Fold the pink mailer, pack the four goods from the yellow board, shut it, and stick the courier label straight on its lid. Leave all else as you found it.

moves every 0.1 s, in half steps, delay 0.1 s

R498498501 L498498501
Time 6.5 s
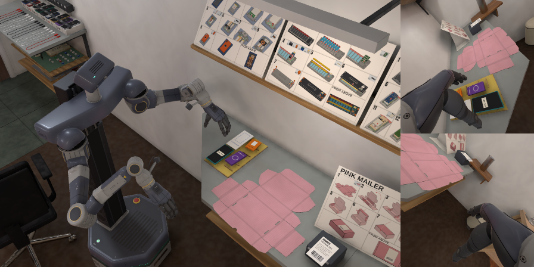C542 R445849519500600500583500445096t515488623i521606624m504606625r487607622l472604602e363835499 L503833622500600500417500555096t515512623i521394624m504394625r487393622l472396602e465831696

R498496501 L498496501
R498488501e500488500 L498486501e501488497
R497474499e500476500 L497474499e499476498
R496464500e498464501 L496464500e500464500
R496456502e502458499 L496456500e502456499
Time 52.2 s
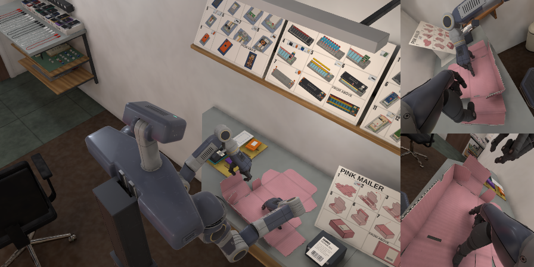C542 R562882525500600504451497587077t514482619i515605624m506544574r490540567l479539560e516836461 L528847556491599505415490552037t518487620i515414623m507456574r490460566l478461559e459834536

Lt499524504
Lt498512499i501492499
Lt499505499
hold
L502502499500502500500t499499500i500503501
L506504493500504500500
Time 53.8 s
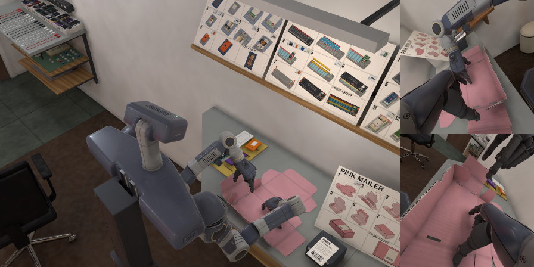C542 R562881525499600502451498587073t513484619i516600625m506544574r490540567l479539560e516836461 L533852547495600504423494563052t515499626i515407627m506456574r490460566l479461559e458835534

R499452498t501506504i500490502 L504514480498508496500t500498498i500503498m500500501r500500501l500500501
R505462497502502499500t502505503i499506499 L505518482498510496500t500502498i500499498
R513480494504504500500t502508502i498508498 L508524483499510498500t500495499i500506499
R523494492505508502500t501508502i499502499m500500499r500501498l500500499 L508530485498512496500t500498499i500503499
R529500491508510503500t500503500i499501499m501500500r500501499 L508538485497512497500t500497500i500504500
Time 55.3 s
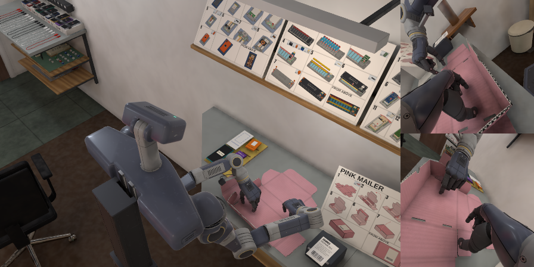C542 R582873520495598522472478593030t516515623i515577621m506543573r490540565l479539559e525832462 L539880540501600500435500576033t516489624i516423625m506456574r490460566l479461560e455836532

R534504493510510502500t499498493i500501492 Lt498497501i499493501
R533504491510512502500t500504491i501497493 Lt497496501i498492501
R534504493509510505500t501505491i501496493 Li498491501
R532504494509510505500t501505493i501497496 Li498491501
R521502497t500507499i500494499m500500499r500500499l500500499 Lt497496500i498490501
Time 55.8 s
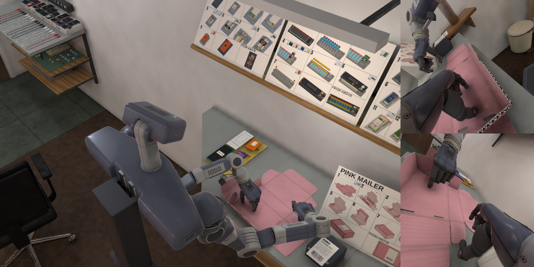C542 R591874518494595531481469593032t516514609i516579609m506543574r490540566l479539560e530830461 L538880540501600501436500576033t516488624i516423625m506456575r490459566l478461560e455836532

Rt500501500i500499500m499500500r499500500l500499500
Rt500500499i500501500m500500501r500500501 Lt496496500i498489501
Ri500502499m500500501r500500501 Lt496496500i498488500
Lt496496500i498488500
Rl500501500
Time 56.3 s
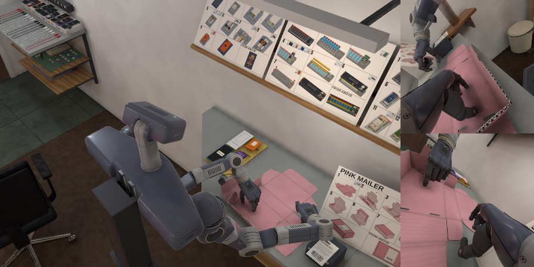C542 R592874518494595532483468593029t516516607i516578607m506543575r490540566l478539560e531830461 L538880540501600500436500576032t516487624i515422625m506456575r490459566l478461560e455837533

Li498487500
Lt496496500
R505504502 Lt495496500i498486500
R508506503
Li498486500
Li498485500
hold
Lt495497500
R503508501 Lt494497500i497484500
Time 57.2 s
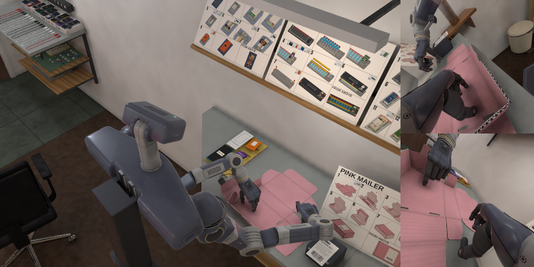C542 R593875518494595532483468593029t516516607i516578607m506543575r490540566l478539560e531829461 L538880540501600500435501576032t516486624i515421625m506456575r490459566l478461560e455837532

R502534504
R502560504 Li498484499
R503546503
R504518500 Lt495498500
Lt498490499i501508500m500500499
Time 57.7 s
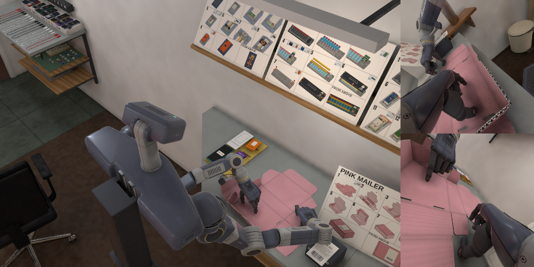C542 R593882518495595532483468593028t517517607i516578607m506543575r490540566l478539560e532828461 L538880540500600501435499576041t515488624i513407625m506456575r490459566l478461560e455836532

R499510503 Lt501474496i504530499m500500497r500500497l501500498
R492510512t498498500 Lt503458489i506547492
R486510522 Lt504452484i507553487m500500497r500500497l501500497
R485510520 Lt503472489i506546486m500500497r500500497l501500497
Lt497535509i499478505m500500502r500500502l500500502
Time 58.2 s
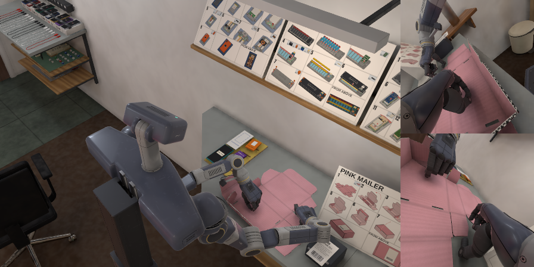C542 R592882521495595531484468593029t515516607i516578607m506543575r490540566l478539560e531829462 L540881539502600499436502577000t519452615i517444619m506456570r490460562l479461556e455837532

Lt496535509i498469506m500500502r500500502
Li499464506r500500503
R495500503505500502500t502499500 Lt497531505i498462504m500500502r500500502
R495490503511498504500t503499500 Lt497530503i498465501
R495480503511496504500t504500500 Lt497529501i498465499
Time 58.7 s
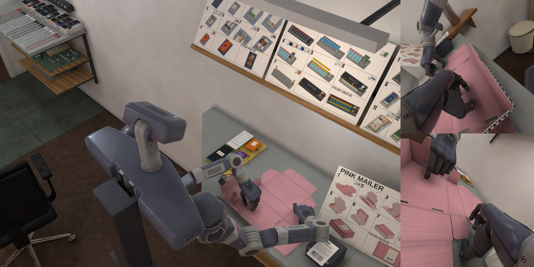C542 R591882521495594533483466593031t513515607i516578607m506543575r490540566l478539560e530829462 L539880540502600499435502576016t517475623i517429625m506457573r490460566l479461559e455837532

R494472505508496503500t505501500 Lt497526500i498468497
R491470509505498502500 Lt497525500i499497499
R488470512503498501500t501501500 Lt497523501i500517502
R492480510t499501500 Lt496522500i500521502
R498494505 Li501516501
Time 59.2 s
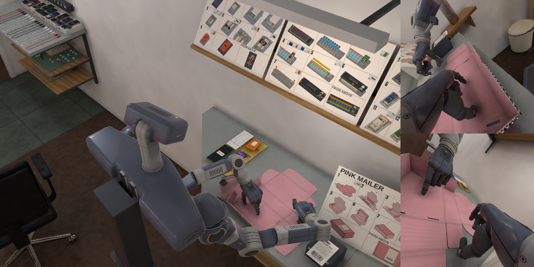C542 R589874522492592538481461590030t517516607i516578607m506543575r490540566l478539560e529830462 L540880538501600501436500576037t516485624i514408625m506457574r490460566l479461559e456836532

R507510492495500498500t499500500 Lt497522500i501514501
R518524481488502499500 Lt498521499i501514500
R517538483488504499500 Li501514500
R509546491490506498500 Lt497519499i502512500
R502532499 Lt497514499i502510500
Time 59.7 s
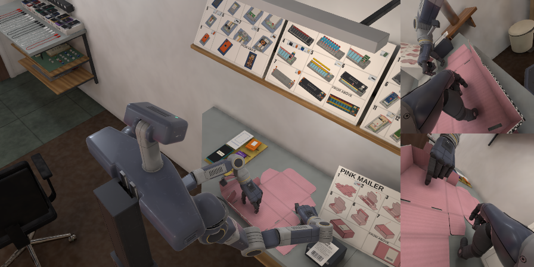C542 R593882519494595531483468593030t516516607i516578607m506543575r490540566l478539560e532829461 L540880539502600500435501576048t514501624i514419625m506457574r490460566l479461559e455837532

R497510503 Lt499502499
R489506514t499500500 Lt500497500i502511500
R480500527500498500500 Lt500494500
R477482531500494500500 Lt501490501
R481458526500492500500 Lt501487501i502512500
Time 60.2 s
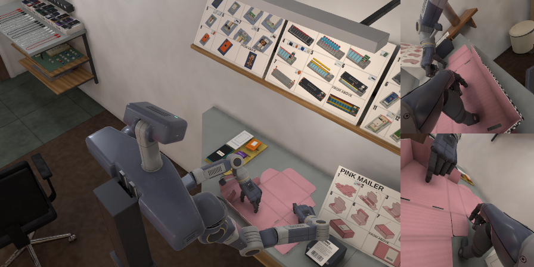C542 R590881523494595530482469593029t515516607i516578607m506543575r490540566l478539560e530830463 L540880539502600499435502576049t514501624i515417625m506457574r490460566l479461559e455837532

R480452527497492499500 Lt501485500
R473458532495492498500 Lt501483500i502514499
R468470539493494499500 Lt501480499i502515499
R466480545496494500500 Lt501480499i502517499
R464494545498492501500e486498522 Lt502480500i502518499
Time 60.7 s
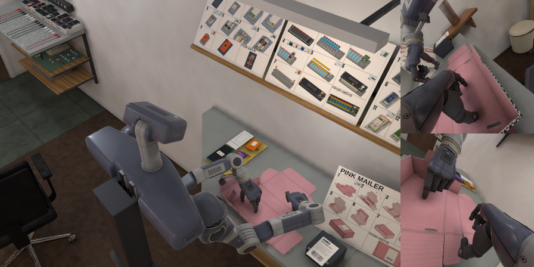C542 R582871532494597525475474593029t515516607i516578607m506543575r490540566l478539560e526830466 L539880540502600500435502576044t514495623i515415625m506457574r490460566l479461559e455837532

R464506545500492500500 Lt502481500i502519499
R466520545500494500500 Lt503481499i502519498
R468530539500494500500 Lt503481499i502519498
R474538534500492500500 Lt504480499i502520498
R480542527500492500500 Lt504480499
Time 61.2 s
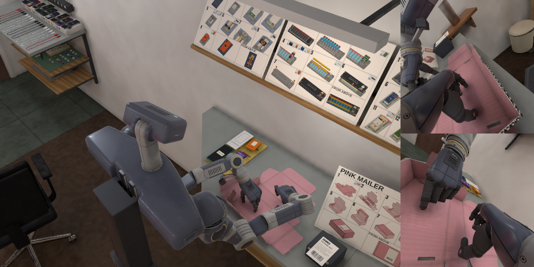C542 R573877543492597524468474591029t515516607i516578607m506543575r490540566l478539560e524830470 L539880540502600500435501576037t515491624i515420625m506457574r490460566l479461559e455836532

R489528514 Lt505480499
R495504504 Lt505480499
R500456500 Lt504480499
R499412498500504500500 Li501512499
R499420494496526502500 Li501507499
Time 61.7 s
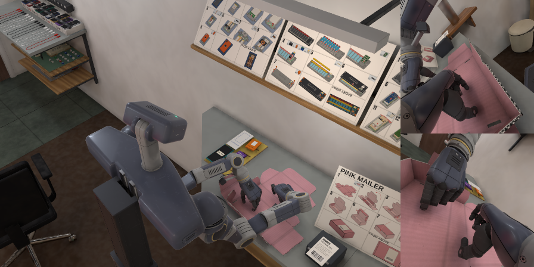C542 R571870545492597524468474591029t515516607i516578607m506543575r490540566l478539560e523830470 L539880541501600501435500576027t516486624i516431624m506457574r490460566l479461559e455836533

R500454487492548506500 Lt504483498i500502500
R501480482490558507500 L489536494i500499500
R503494483490562507500 Li500498501
R503502483490564507500 Li500496501
R503502483490562507500 Li499495502
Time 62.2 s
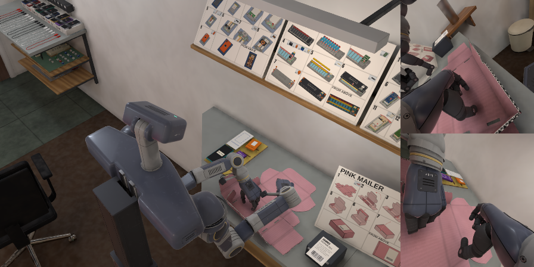C542 R572864541498598519515482597029t515516607i516578607m506543575r490540566l478539560e512836465 L539880541501600501435499576027t516485624i516429624m506457574r490460566l479461559e456836533

R503500483490562507500 Lt503485499i499493502
R503500483490562507500 Lt503486499i499491501
R503502483489562505500 Lt503488499i499489501
R505502482487562506500 Lt503489499i499488501
R506502484488562508500 Lt503491500i499487501
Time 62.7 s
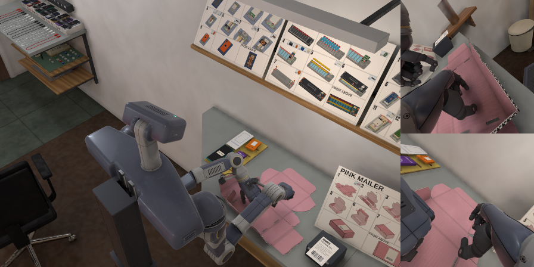C542 R572864535501600508572494569029t515516607i516578607m506543575r490540566l478539560e502839461 L539880541501600501435500576024t516482624i516428625m506457574r490460566l479461559e455836533

R506502484490564507500 Lt503492500i499485501
R505502482489564505500 Lt502493500i498484501
R505502482489560505500 Lt502495500i498483501
R504500489493538503500 Lt502496500i498481500
R505502496496514502500 Lt502497500i498480500
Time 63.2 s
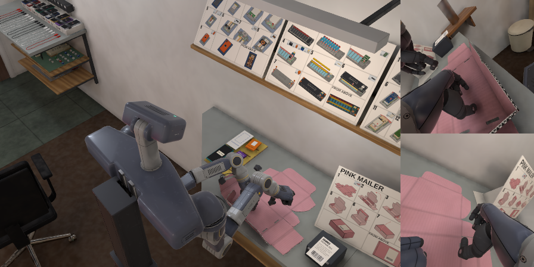C542 R573864531498600500597502525029t515516607i516578607m506543575r490540566l478539560e501838466 L538880541501600501435500576024t516481624i515427625m506457574r490460566l479461559e455836533

Lt502498500i498480500
Lt502499500i499485499
Lt502499500
Lt502499500i500490499
Lt502499501i501506501
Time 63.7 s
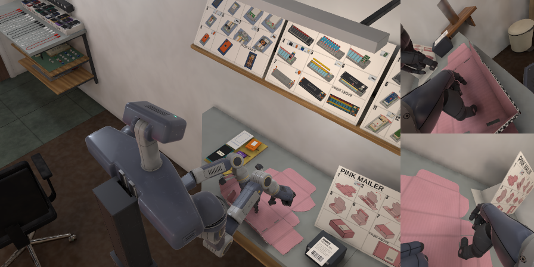C542 R573864530498600499597502522029t515516607i516578607m506543575r490540566l478539560e502837467 L539880540500600502435499576038t516485624i514407624m506457574r490460566l479461559e456836533

R499502498 Li501511501
Li501513501
Lt502497501i502514501
Li502515501
R501500502 Li502516500
R505502497502488499500 Li502517500
